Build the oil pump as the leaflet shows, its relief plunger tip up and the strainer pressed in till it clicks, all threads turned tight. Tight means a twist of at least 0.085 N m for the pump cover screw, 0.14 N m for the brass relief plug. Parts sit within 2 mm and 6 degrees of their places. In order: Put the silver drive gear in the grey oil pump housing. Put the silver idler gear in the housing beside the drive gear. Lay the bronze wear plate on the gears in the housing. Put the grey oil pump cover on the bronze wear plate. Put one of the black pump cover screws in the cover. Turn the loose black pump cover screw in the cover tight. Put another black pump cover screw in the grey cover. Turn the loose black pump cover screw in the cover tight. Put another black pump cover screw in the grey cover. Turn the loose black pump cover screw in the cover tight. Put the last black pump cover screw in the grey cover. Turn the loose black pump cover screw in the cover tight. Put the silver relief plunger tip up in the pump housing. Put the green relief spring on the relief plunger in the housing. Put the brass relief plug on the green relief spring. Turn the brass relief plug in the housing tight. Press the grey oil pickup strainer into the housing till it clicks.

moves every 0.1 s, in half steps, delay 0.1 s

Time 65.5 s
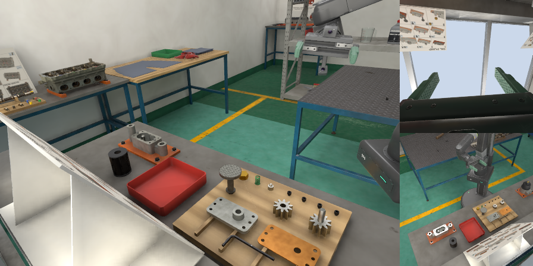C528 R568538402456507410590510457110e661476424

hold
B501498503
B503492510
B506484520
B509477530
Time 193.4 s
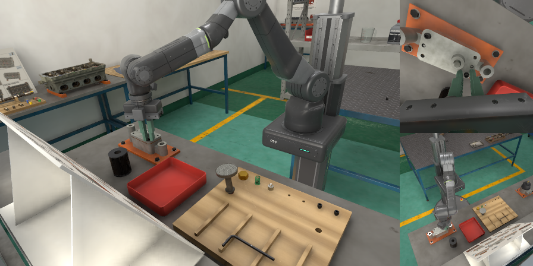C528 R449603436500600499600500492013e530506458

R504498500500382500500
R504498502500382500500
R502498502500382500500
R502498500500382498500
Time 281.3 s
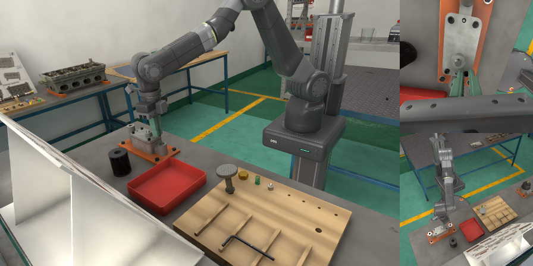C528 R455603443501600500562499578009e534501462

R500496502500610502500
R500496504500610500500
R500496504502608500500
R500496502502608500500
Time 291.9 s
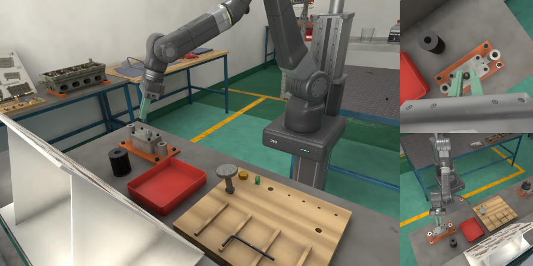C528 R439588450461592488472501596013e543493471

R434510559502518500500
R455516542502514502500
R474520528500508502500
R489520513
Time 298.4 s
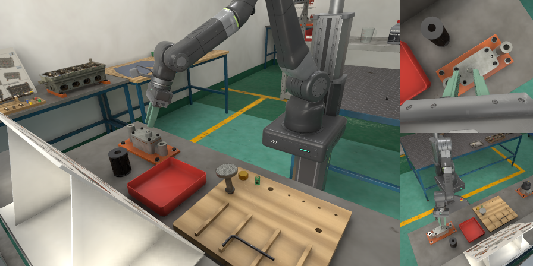C528 R452593440462591485462499593026e550490468

R599500428500476500500
R597502429500478498500
R597502429498478498500
R597502429498478500500
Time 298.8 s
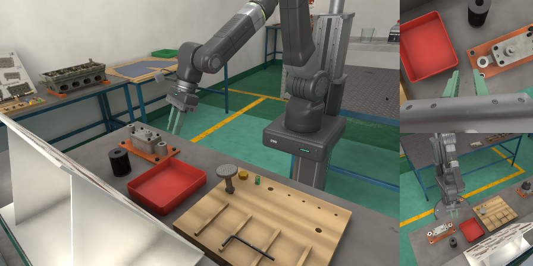C528 R476594422465591478445499584026e565484465

R599502428500478500500
R599502428500476498500
R599504428500476498500
R597506430500478500500
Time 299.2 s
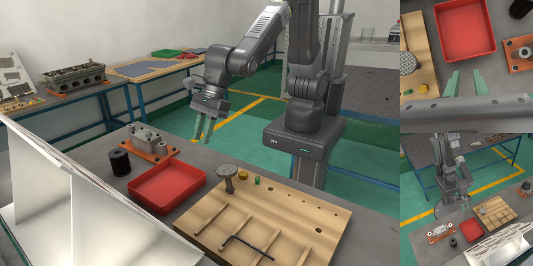C528 R497594406470591473431499573026e574482463

R597508430500478500500
R595510433500478498500
R586514439498480498500
R570516451498482498500
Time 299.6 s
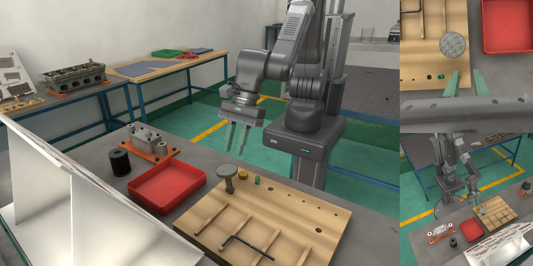C528 R518597391474591469421499561026e581482460

R551518464500488498500
R532522477500492498500
R515522489
R506518498
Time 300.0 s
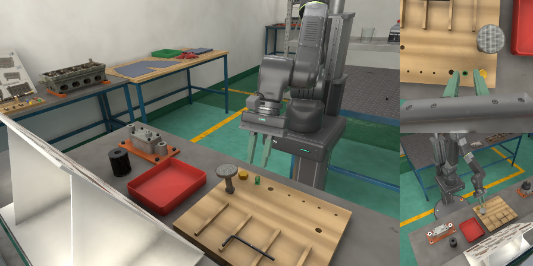C528 R528601384478592466416500554026e582483455

R502512502500500500500
hold
hold
hold
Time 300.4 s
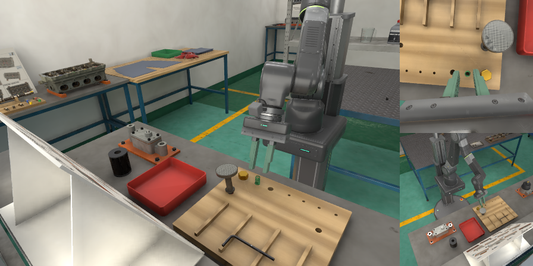C528 R529603384478592466416500554026e581484454

hold
hold
R498498504
hold
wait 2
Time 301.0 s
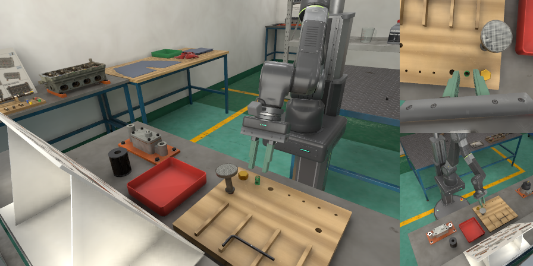C528 R528603384478592466416500554026e581484454

R500508500
R500518500
R500520500
R500516500
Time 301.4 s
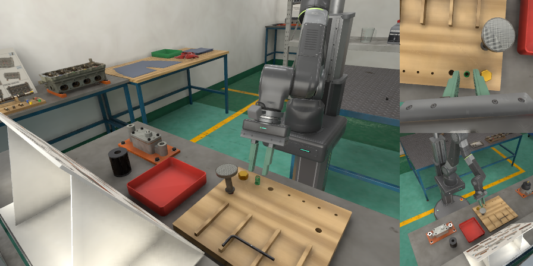C528 R528606384478592466416500554026e580484453

R500514502
R500514502
R500512502
R500510502
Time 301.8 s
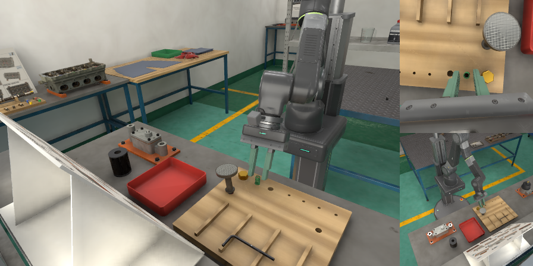C528 R528609384478592466416500554026e579486450

R500506502
R500504502
hold
hold
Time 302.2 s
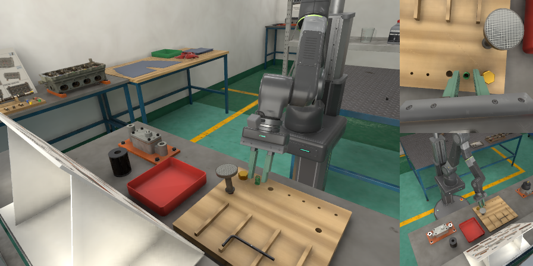C528 R528611384478592466416500554026e578486449

R500498502500500500484
hold
hold
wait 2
R502500502500500500497
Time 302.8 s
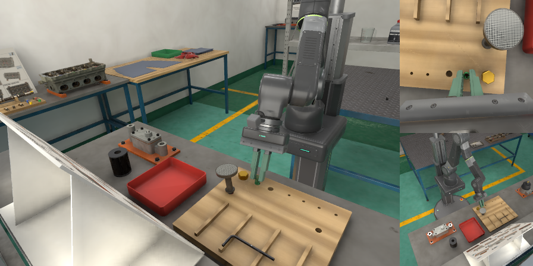C528 R528611384478592466416500554012e578486449

hold
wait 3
R500482502
R498464502
R492446507500502500500
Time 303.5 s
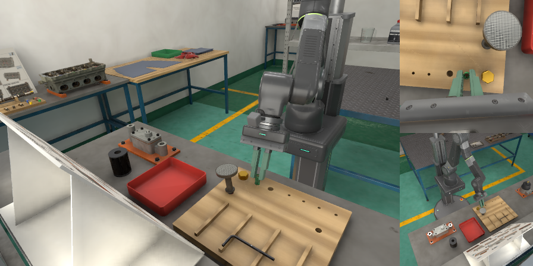C528 R528607384478592467416499554011e580485452

R481438515500506500500
R453440538500512500500
R422448558498518500500
R403460570498522500500
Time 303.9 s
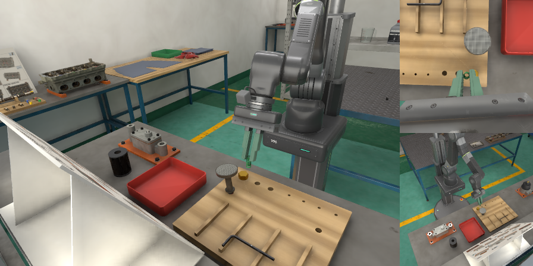C528 R518595391475591468421500561011e580482462

R399474576500524500500
R397480576500524502500
R397484576500524502500
R400488578500524502500
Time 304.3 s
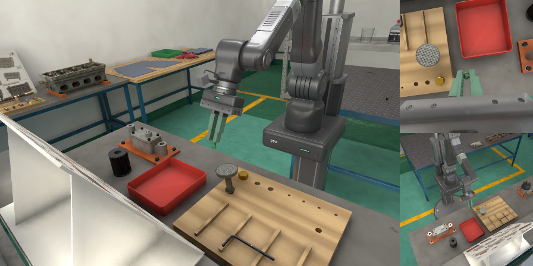C528 R498590405471591471431501572011e576481465

R398488578500526502500
R398490578500526502500
R400492578500524500500
R400492578500524500500
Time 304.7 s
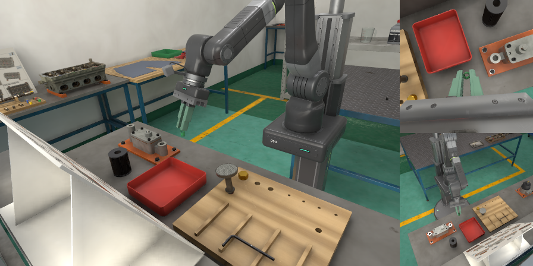C528 R473588424465591477447501585011e564484468

R400494578502526500500
R400494578502526502500
R400494580502524502500
R402496580502524500500
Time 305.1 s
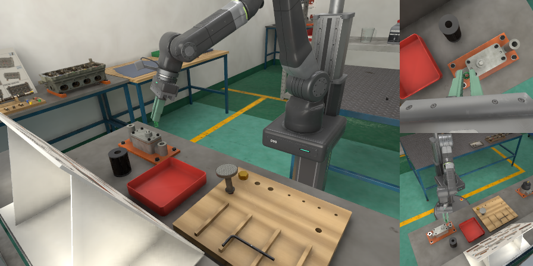C528 R453586439462591484462501592011e555487469

R404500577502524500500
R415504569502522502500
R430508557500518502500
R453514540500512500500
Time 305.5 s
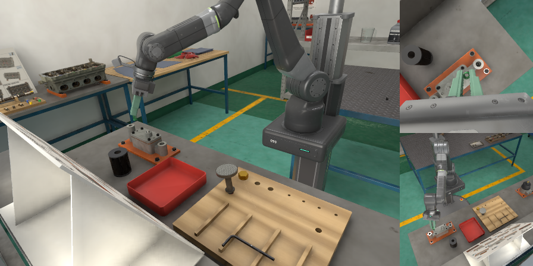C528 R431588457461592492479500598011e538496472

R470520526500508500500
R487522513
R498518504502502502500
R502510500
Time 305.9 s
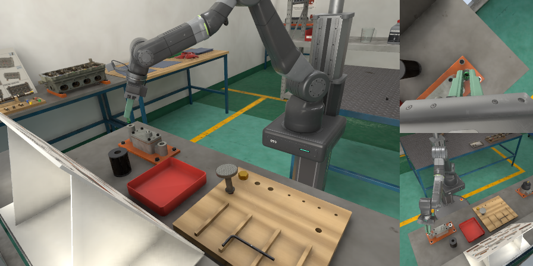C528 R427592460461592493483500599011e534499472

hold
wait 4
R504496500
R506496500
hold
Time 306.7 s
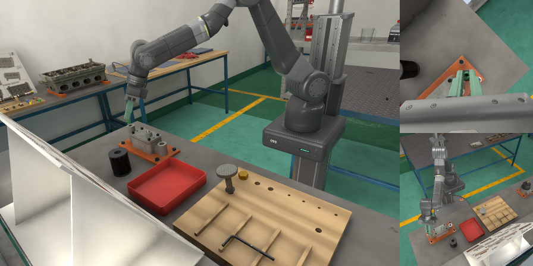C528 R427593460460592494483499599011e533499472

hold
R502498500
R502498500498500500500
R506500500498502498500
R508504501498504498500
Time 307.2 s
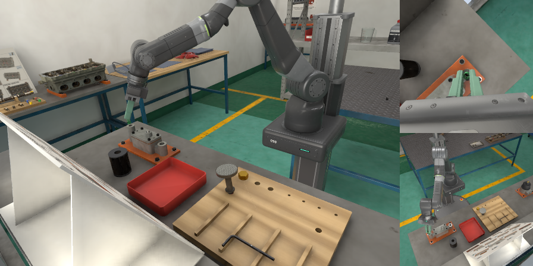C528 R427593460461592493484500599011e533499472

R508508499
R504508500
R502508500
R502508502
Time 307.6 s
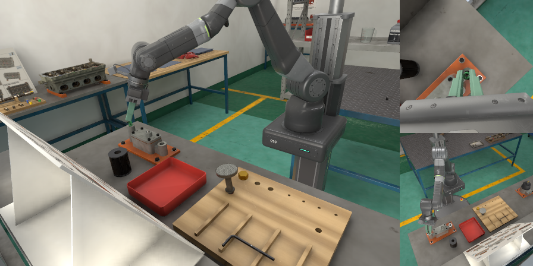C528 R428595460461592493485501599011e533499472

R504508502
R504508500
R504508500
R504508500
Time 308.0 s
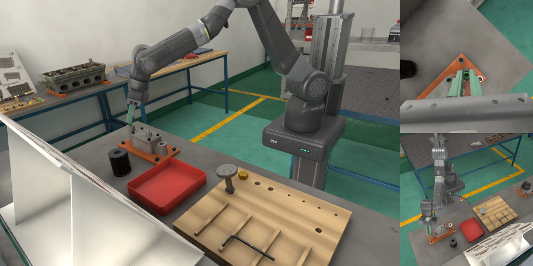C528 R428597460461592493485501599011e532500472

R504508500
R504508500
R504506500
R504504500
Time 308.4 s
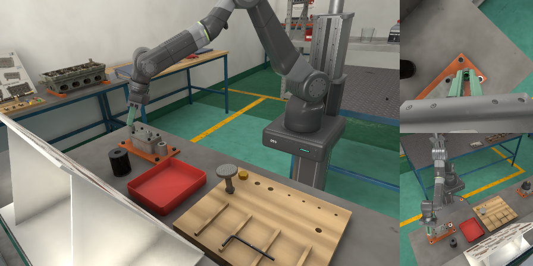C528 R428599460461592493485501599011e532500472

R504502500
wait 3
R504498500500500500510
hold
hold
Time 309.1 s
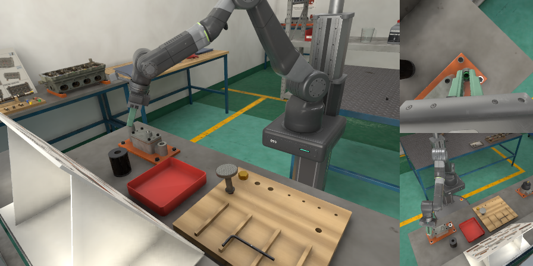C528 R428600460461592494485501599011e531501471

hold
hold
hold
hold
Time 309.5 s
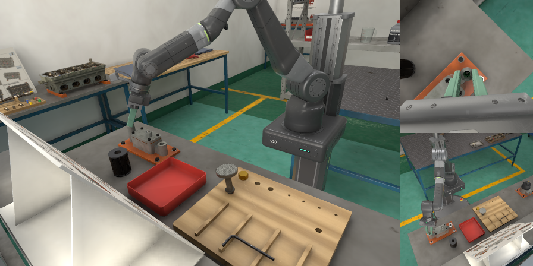C528 R428600460461592493485501599021e531501471

hold
R502482500
R506466498500500498515
R525460484500496498500
R546468466500490498500
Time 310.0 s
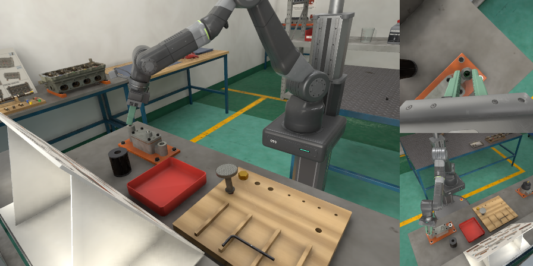C528 R429595460462592493485501599021e534498472

R570478447500484498500
R591488431500480496500
R599494424498480498500
R599498424498478502500
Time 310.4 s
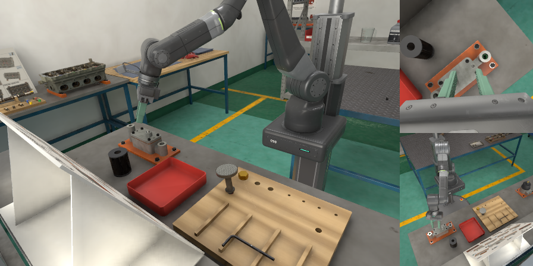C528 R445591447465593488472501596036e547491469

R599502424498478504500
R599502424496478502500
R599504424496478500500
R599506424498478500500
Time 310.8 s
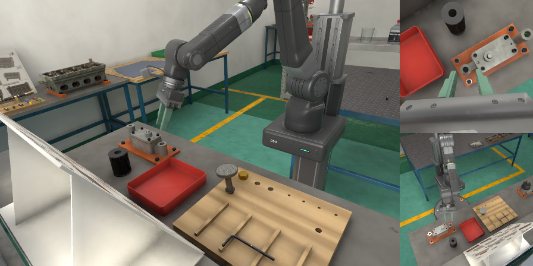C528 R463592432465592482459502591036e557487467

R601506424502478498500
R601508426504478494500
R601510428505478490500
R603512428511478485500
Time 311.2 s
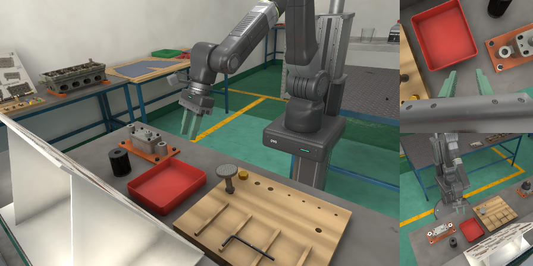C528 R488594413471593477443502582036e569483463

R603514430517478481500
R601516432520480476500
R590518443522482476500
R575520452524484476500
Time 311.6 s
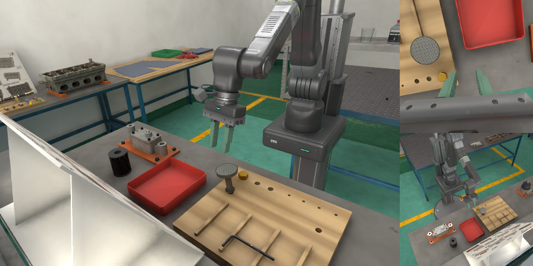C528 R510598398487598487431501572036e572485455

R554524468519490481500
R533526481513494487500
R516524493508496493500
R506520498
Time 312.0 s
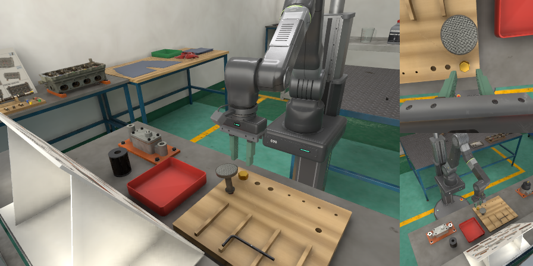C528 R520603392499600499426500567036e571489446

R502510502500500498500
hold
hold
hold
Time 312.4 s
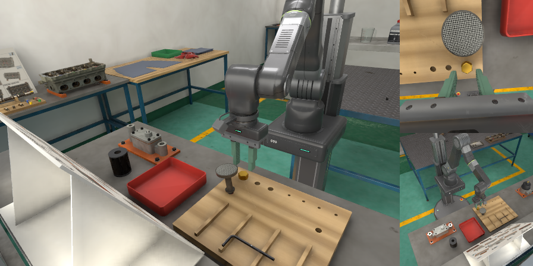C528 R520605392501600500426500567036e570490445

hold
hold
R498500502
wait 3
R502510502
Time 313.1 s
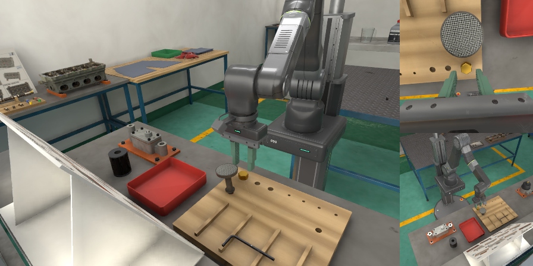C528 R520605392501600500426500567036e570490445

R500520500500498502500
R500520500
R502516502
R502514502
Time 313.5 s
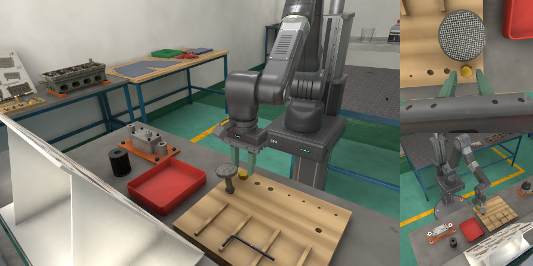C528 R520610392500600500425500566036e569492443

R502514502
R500512502
R500510502
R500506502
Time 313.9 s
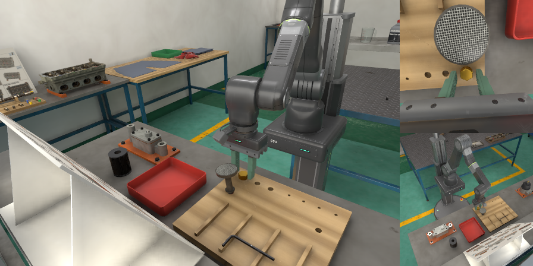C528 R520613392500600500425500566036e568493442

R502504502
hold
hold
R500498502500500500478
hold
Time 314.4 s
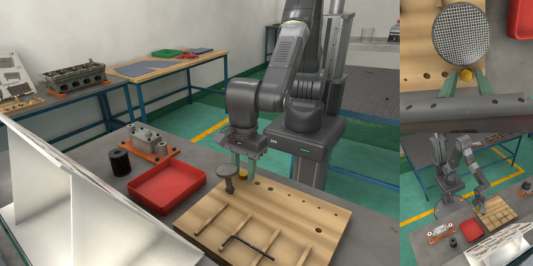C528 R520613392500600500425500566036e568493441

hold
hold
hold
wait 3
R500482500
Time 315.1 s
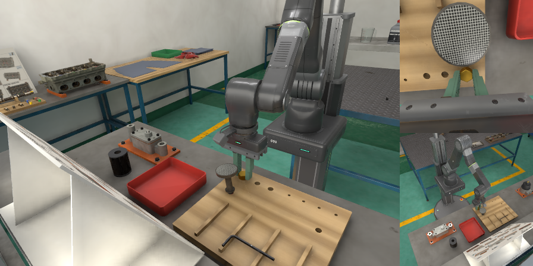C528 R520613392500600500425500566023e568493441

R498464502498498500500
R492450507496494502500
R481442513492488507500
R454444530487472515500
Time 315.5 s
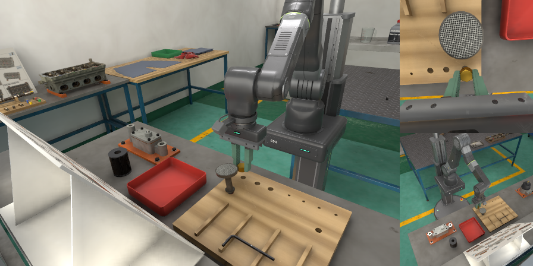C528 R518604393498600497422500562023e571489448

R427452548482456523500
R414464555484448529500
R414476557488448533500
R414482559494450533500
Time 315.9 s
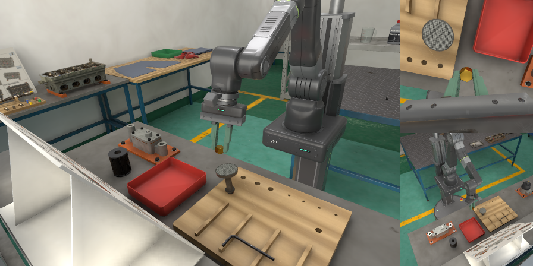C528 R501596404482597482406488531023e571484459

R414484561502450532500
R414486561508450531500
R414488561512450529500
R414490563518450525500
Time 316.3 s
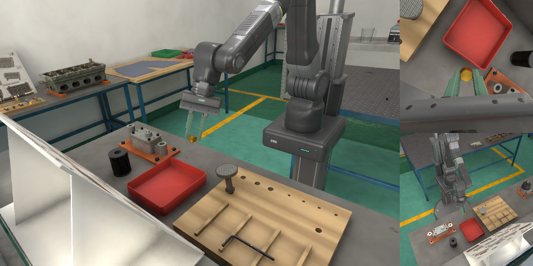C528 R484593415470592477405468498023e568484464

R416492562522452522500
R418494562525452516500
R419494564529452512500
R421496564531452506500
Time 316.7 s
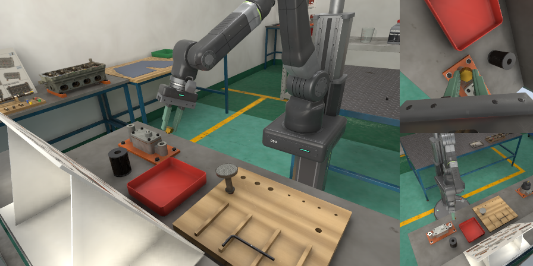C528 R463591431465592481421460453023e557487467

R423496564530452502500
R423498566530450494500
R425498566529448488500
R427500564525448484500
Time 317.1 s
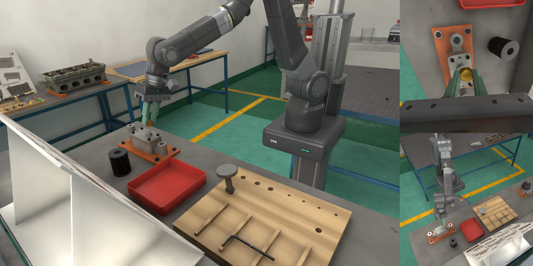C528 R445591445475596491444478420023e542494468

R430500561523450480500
R440502555518454477500
R451504544512462479500
R464508533507472483500
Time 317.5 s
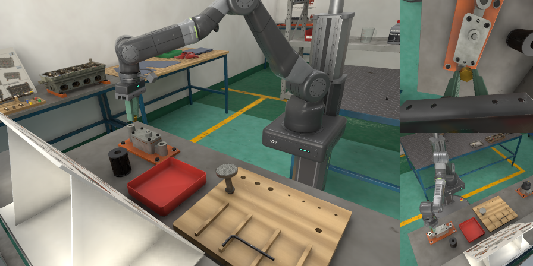C528 R433592456491600498470495405023e528504468

R478510524505480486500
R489514513503488492500
R496514506500494496500
R500508502
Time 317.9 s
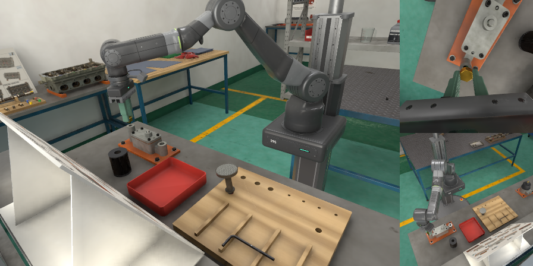C528 R428595460500600500483500401023e517515469

R502502500500500500500
hold
hold
hold
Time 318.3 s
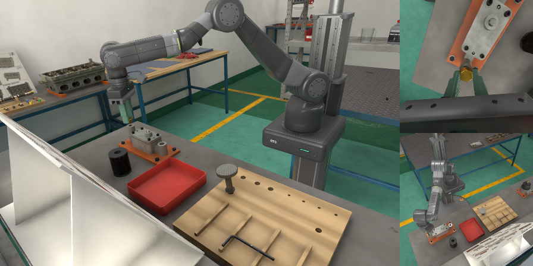C528 R428596460501600500483500401023e517515469

hold
R504496500
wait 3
R504500500
R504502502
R504504502500500502500
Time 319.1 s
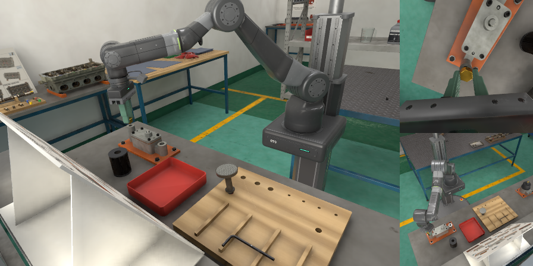C528 R428596460501600500483500401023e517515469

R504506502
R506506500
R504506500
R502506500
